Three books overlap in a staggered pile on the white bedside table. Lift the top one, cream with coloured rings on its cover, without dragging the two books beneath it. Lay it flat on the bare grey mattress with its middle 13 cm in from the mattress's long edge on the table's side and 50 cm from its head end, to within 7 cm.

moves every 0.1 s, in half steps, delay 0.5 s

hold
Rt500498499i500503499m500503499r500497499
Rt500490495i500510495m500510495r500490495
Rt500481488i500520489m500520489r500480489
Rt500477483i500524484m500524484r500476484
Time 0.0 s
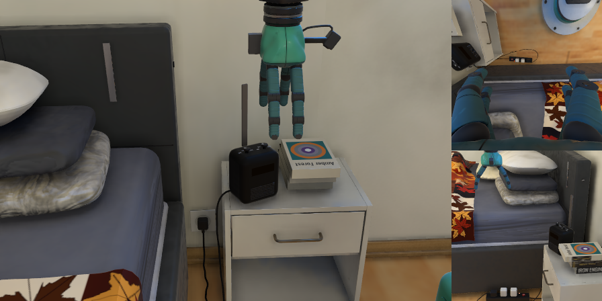C525 R522569432500600500505500400126t518426647i518574647m482574647r482426647e566482376

Rt500482485i500519486m500519486r500481486
R500500500t500492492
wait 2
R501502503t500501501i500499501m500499501r500501501
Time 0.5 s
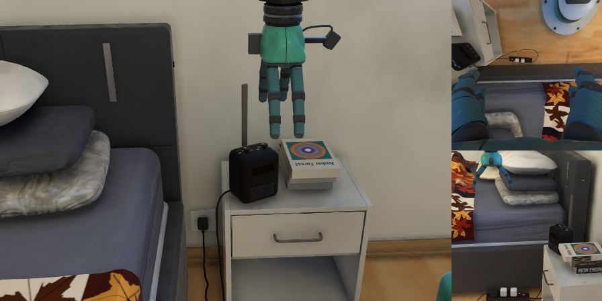C525 R522569432500600500505500400126t518407635i518592637m482592637r482408637e566482376

R509508516500502500500t500512511i500487509m500487509r500513509
R517514531502506501500t500512510
R525522549503518503500t500513510i500489507m500489507r500511507
R530528559504528506500i500492504m500492504r500508504
R535532563506536506500t500505503i500493504m500493504r500507504
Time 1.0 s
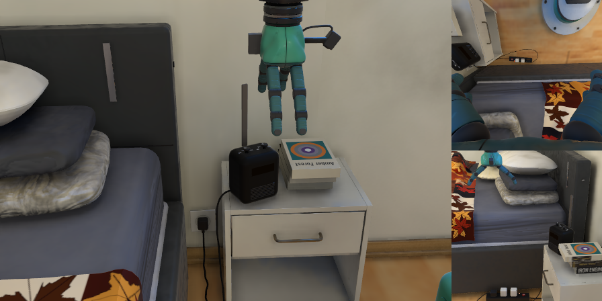C525 R522569432500600500505500400126t518399627i518602629m482602629r482398629e566482376

R535530563506538506500i500494503m500494503r500506503
R534528561506538506500t500508504i500485507m500485507r500515507
R531528562506538506500t500502501i500496502m500496502r500504502
R530528559508538507500t500509503i500486505m500486505r500514505
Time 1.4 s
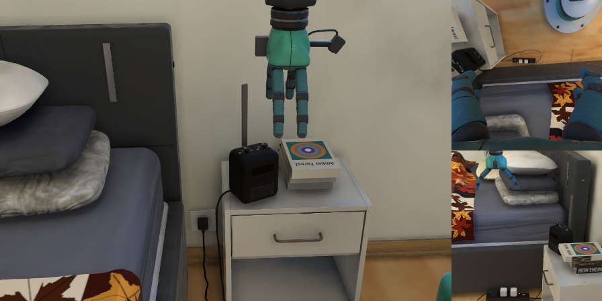C525 R526573441498600502494501400126t518414640i518588638m482588638r482413638e567484381

R530530559508538507500t500498499i500506498m500506498r500494498
R530530559506538506500t500496498
R530530561506538506500t500494498
R530528561506536506500
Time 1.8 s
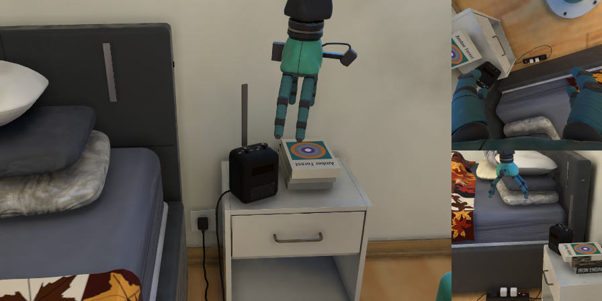C525 R533579453495600506468504405126t518421643i518576644m482576644r482424644e569487388

R530528561506538506500
R530530561506538506500
R528530560508538507500
R528530560509538505500
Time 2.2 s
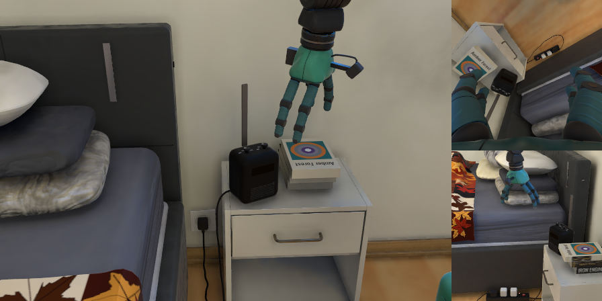C525 R539585466493599512444506417126t518418642i518581643m482581643r482419643e570491395

R525530562507538505500
R525532562506536506500
R524532564506538506500
R523532561508538507500
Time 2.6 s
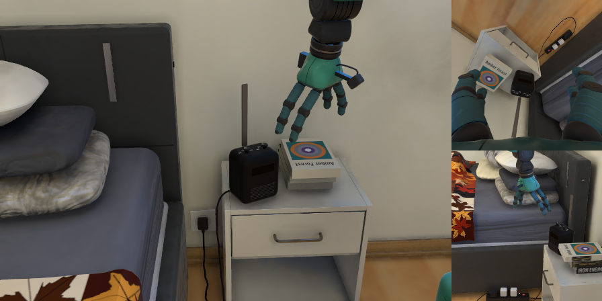C525 R545590478492598518424506435126t518417642i518582642m482582642r482418642e572496402

R521532562508538507500
R521532562508538507500
R516534563506536506500
R512534563504532506500
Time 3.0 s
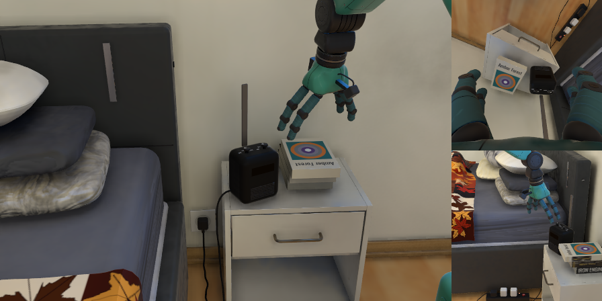C525 R550597491494597524410505457126t518417642i518582642m482582642r482418642e573503410

R509534560505526504500
R504528548504516501500
R500518532
R499508516502502501500
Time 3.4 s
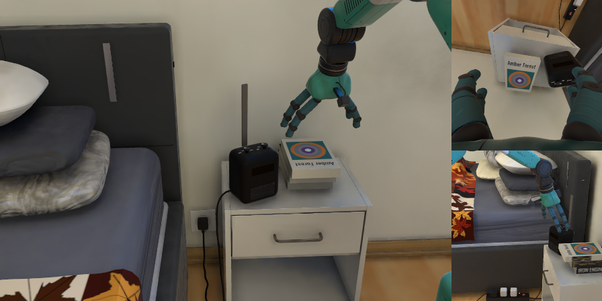C525 R554603503496595530402502482126t518417642i518582642m482582642r482418642e573512418

hold
hold
hold
R499512515
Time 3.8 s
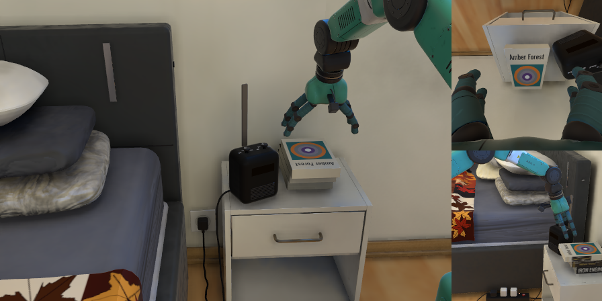C525 R555609513499595532400500494126t518417642i518582642m482582642r482418642e573522424

R498528531
R497554552502502501500
R494568559
R496584554
R497588539
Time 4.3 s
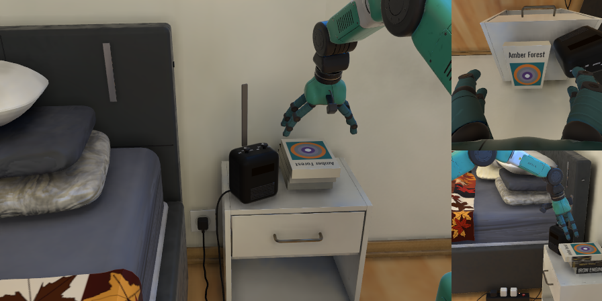C525 R555609514498594533400500495126t518417642i518582642m482582642r482418642e573524425

R499576521
R499560508
R499542502
R500532500
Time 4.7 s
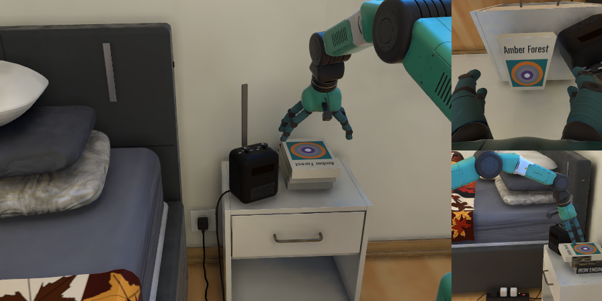C525 R554620524498594533400500496126t518417642i518582642m482582642r482418642e572544433

R500520500
hold
hold
hold
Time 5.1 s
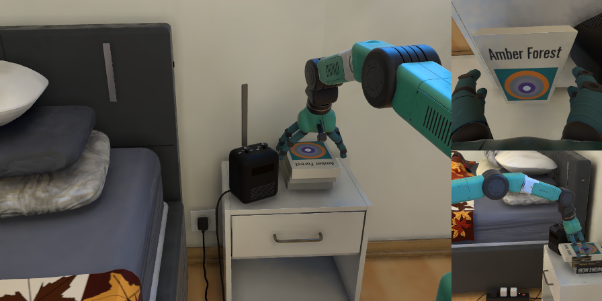C525 R554633528499594533400500496126t518417642i518582642m482582642r482418642e571555436

Rt500514505i500487504m500487504r500513504
Rt500515505
Rt500511503
Rt500502501i500492501m500492501r500508501
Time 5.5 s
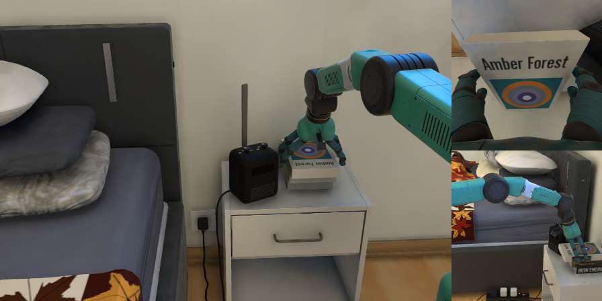C525 R554637528498594534400500496126t518417642i518582642m482582642r482418642e571558436

Rt500489497i500493501m500493501r500507501
Rt500496500i500490503m500490503r500511503
Rt500512504i500471505m500471505r500530505
Rt500528506i500452501m500452501r500549502
Rt500529505i500448499m500447499r500556500
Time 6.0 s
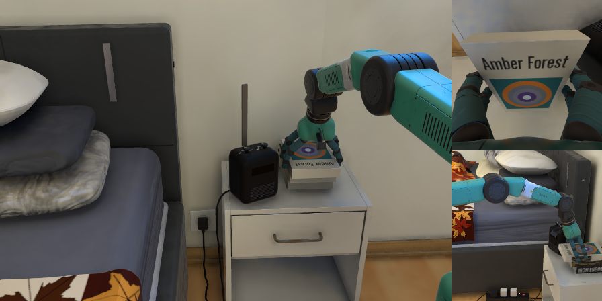C525 R554637528498594534400500496123t518429646i518568646m482569646r482431646e571558436

Ri500447498
R500494500t500525504m500447498
R500482500i500448499r500555499
R500460500r500554500
R499434502
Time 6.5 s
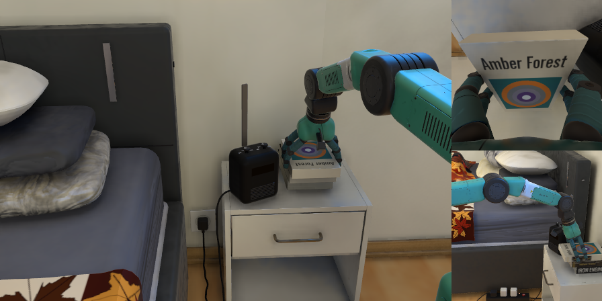C525 R554637528498594534400500496119t518430647i518566647m482566647r482432646e571558436

R501418498i500447498
R501408492
R501418484
R500438481
R500468483
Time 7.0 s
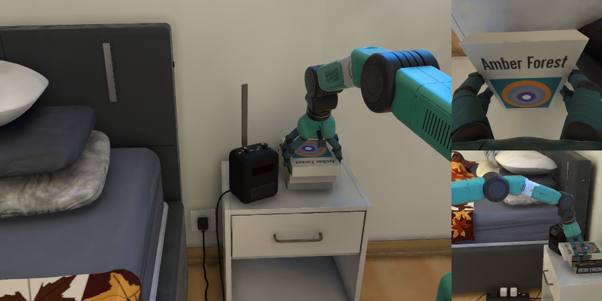C525 R554633528498594533400500496119t518430646i518566647m482566647r482432646e571553435

R500484489
hold
hold
hold
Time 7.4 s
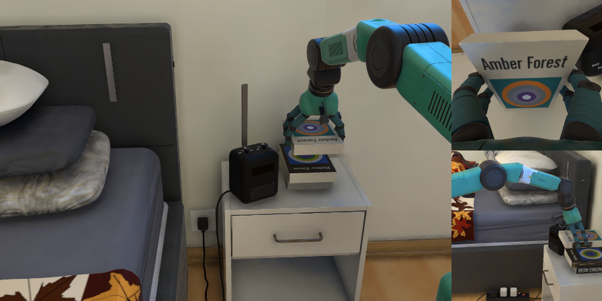C525 R554618526498594534400500496119t518430646i518566647m482566647r482432646e572543433

R493492483502500501500
R484484461
R470474433
R463470413
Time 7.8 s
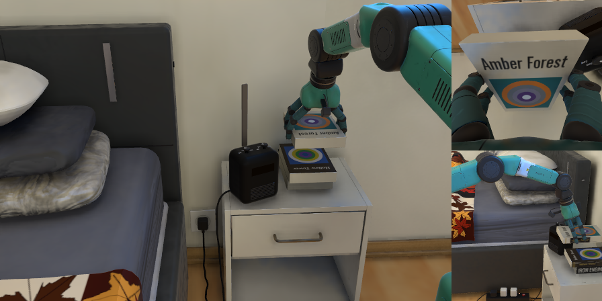C525 R554614524498594533400500496119t518430646i518566647m482566647r482432646e572538431

R454470399501498498500
R449470398501492498500
R447474401500480500500
R448476406500468500500
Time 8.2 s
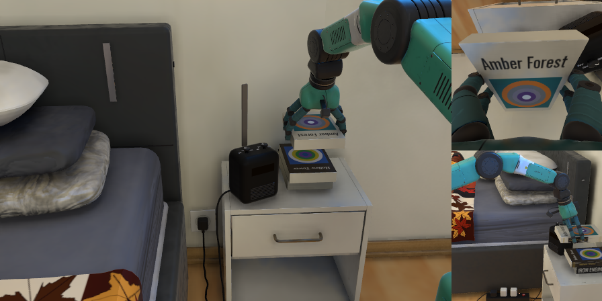C525 R552613519498594534400500496119t518430646i518566647m482566647r482432646e570528427

R448482412500462500500
R445484415498460499500
R444486417498460499500
R442488418500458500500
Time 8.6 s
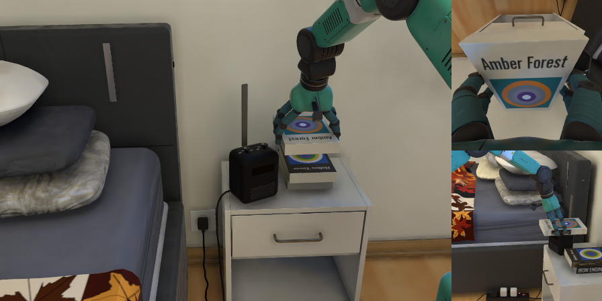C525 R542608499498594535400500492119t518430646i518566647m482566647r482432646e566510414

R439492420499460502500
R438492423499460502500
R435494425500460500500
R435496426500460500500
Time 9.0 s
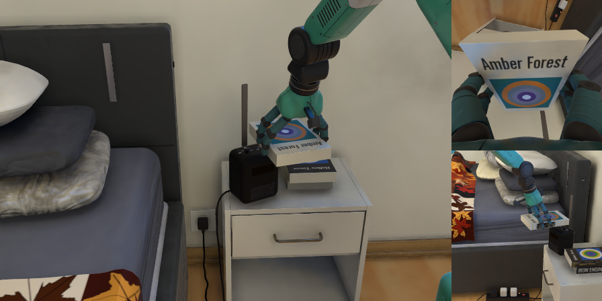C525 R533605484490594533405501470119t518430646i518566647m482566647r482432646e564503407

R435498426499460502500
R433496426499458502500
R433496426500460500500
R430498427500460500500
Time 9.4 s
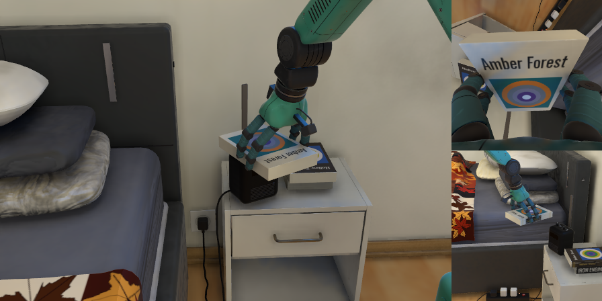C525 R521604468481594529417500444119t518430646i518566647m482566647r482432646e561497399

R429498429500460500500
R426498432499460502500
R422500437499460502500
R419502440499458502500
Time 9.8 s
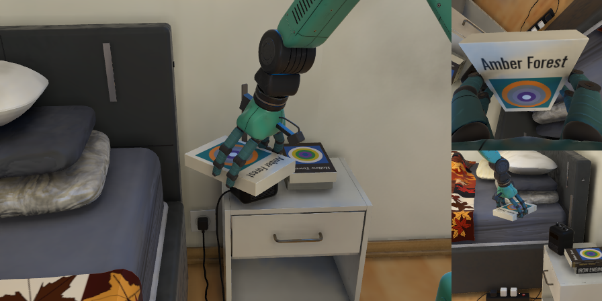C525 R505603451473594521439500421119t518430646i518566647m482566647r482432646e555494391

R417504448500460500500
R411502452499460502500
R406506459499462502500
R402506466499466502500
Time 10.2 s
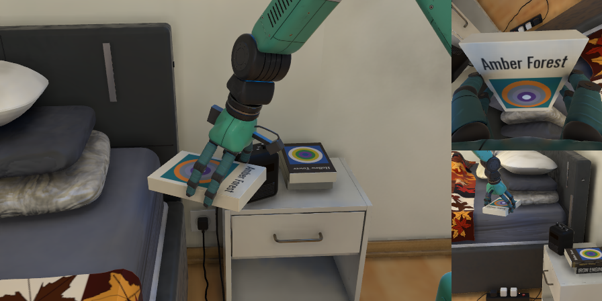C525 R491604437469594513463500407119t518430646i518566647m482566647r482432646e549495387

R391510473499476502500
R388512482499488502500
R385518490
R386524492
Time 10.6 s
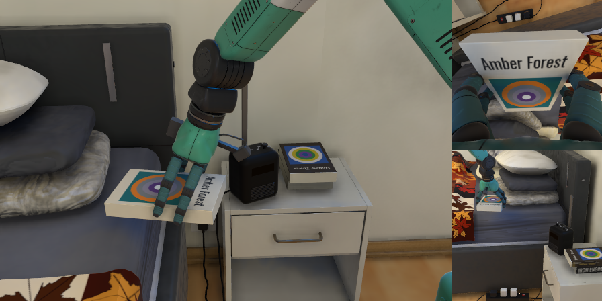C525 R476605427467594505487500401119t518430646i518566647m482566647r482432646e542499385

R398538494
R415548496
R443552499501500503500t500524504
R472546501
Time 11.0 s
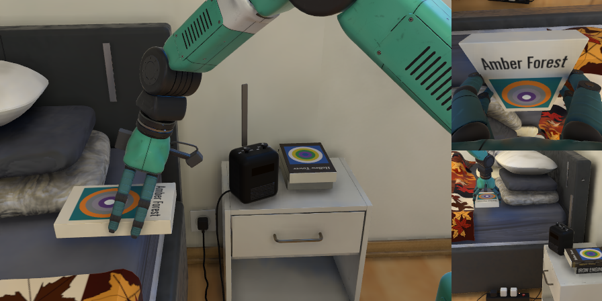C525 R452608421467594498505500400119t518430646i518566647m482566647r482432646e526514385

R494536500
R500526500
R502516501
hold
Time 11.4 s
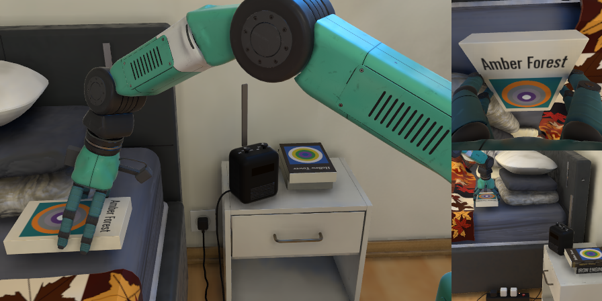C525 R433616420467594498505500400119t518430646i518566647m482566647r482432646e514532386

hold
R500506500t500512503i500472503m500473503r500528504
Rt500499500i500500501m500500501r500500501
Rt500498500i500502500m500502500r500498500
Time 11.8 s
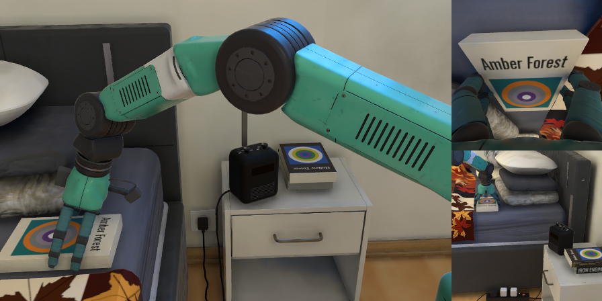C525 R431624419466594498505500400119t518430646i518566647m482566647r482432646e513536386

Rt500497500i500504500m500504500r500496500
Rt500493498i500509498m500509498r500492498
Rt500493498i500510498m500509498
Ri500508498m500505499r500496499
Rt500501500i500505498m500502499r500499500
Ri500501499
Rt500502501i500498500
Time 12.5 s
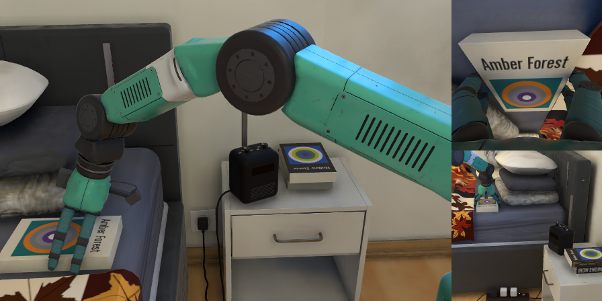C525 R431624420466594498505500400126t518426645i518570646m482570647r482428646e513536386

hold
hold
R500490500
R500474500
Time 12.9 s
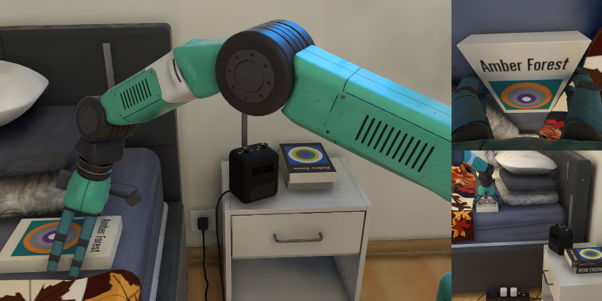C525 R431624420466594498505500400126t518422644i518579644m482578645r482422645e513536386

R502450501
R502426501
R512410502
R527406501
R546414501
R561426502
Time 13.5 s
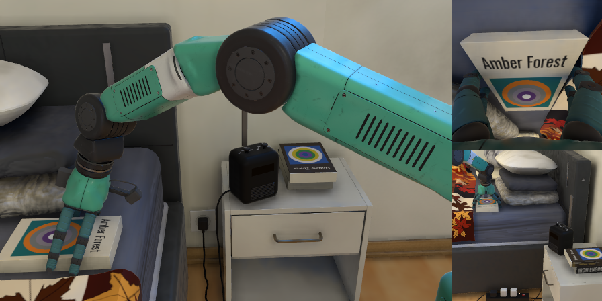C525 R431621420466594499505500400126t518422644i518578644m482578644r482422645e514534386

R560446504
R547464504
R527482501
R513492500
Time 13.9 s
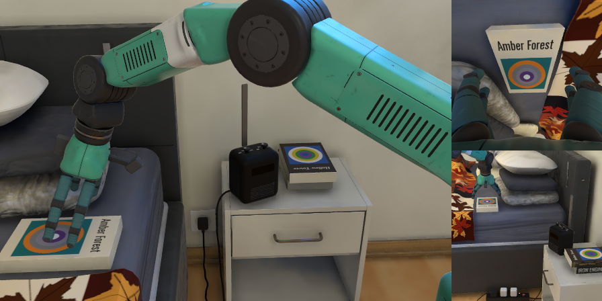C525 R434604420466594499505500400126t518422644i518578644m482578644r482422645e520521384

hold
hold
hold
hold
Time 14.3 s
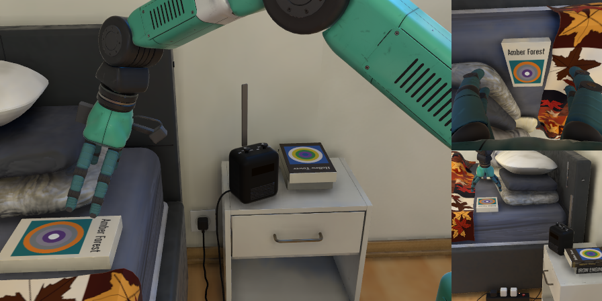C525 R445594420465594499505500400126t518422644i518578644m482578644r482422645e527510383

hold
hold
hold
hold
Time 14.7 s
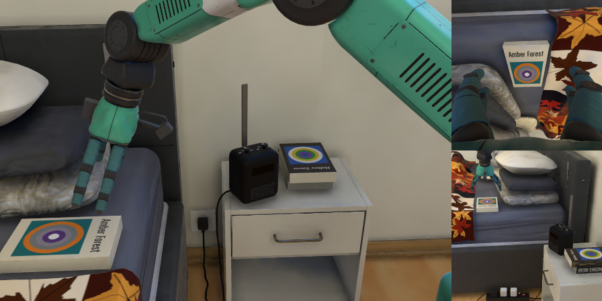C525 R446593420466594499505500400126t518422644i518578644m482578644r482422645e528510383

hold
hold
hold
hold
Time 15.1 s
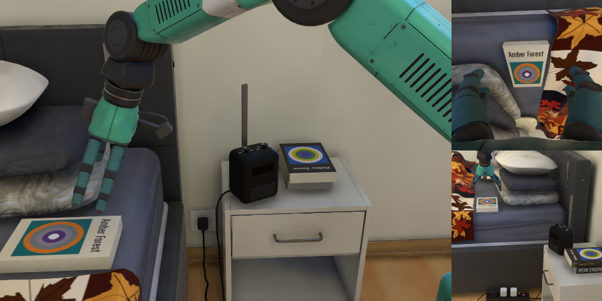C525 R446593420466594499505500400126t518422644i518578644m482578644r482422645e528510383

hold
hold
hold
hold
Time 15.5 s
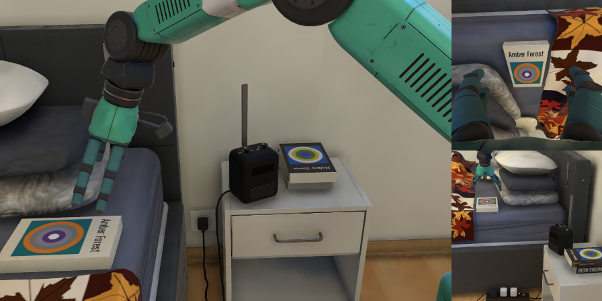C525 R446593420466594499505500400126t518422644i518578644m482578644r482422645e528510383

done
